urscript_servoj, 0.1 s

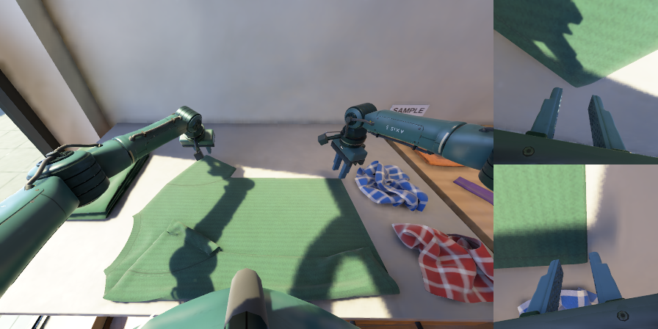R joints 87 37 -102 60 -88 78 -76, 589 -321 855, 1 -5 -100, 99 16 0, 33. L joints 75 17 -78 48 59 -62 35, 707 168 856, 46 0 -89, 0 100 -1, 33. Torso joints 368. Base. Head 0 41. Camera 113 0 1304, 75 0 -66, 0 -100 0
servoj([1.5259, 0.6539, -1.7814, 1.0444, -1.5315, 1.3566, -1.3319]) # right
rq_move(179) # right
servoj([1.3041, 0.2999, -1.3601, 0.8420, 1.0318, -1.0838, 0.6049]) # left
rq_move(179) # left
set_torso([0.368])
set_base([0.000, 0.000, 0.0000])
set_head([-0.0008, 0.7218])

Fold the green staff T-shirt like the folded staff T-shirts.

servoj([1.4834, 0.6648, -1.7695, 1.0125, -1.5082, 1.3274, -1.2654]) # right
servoj([1.2794, 0.2681, -1.3606, 0.7851, 1.0213, -1.0460, 0.5904]) # left
set_head([-0.0008, 0.7229])
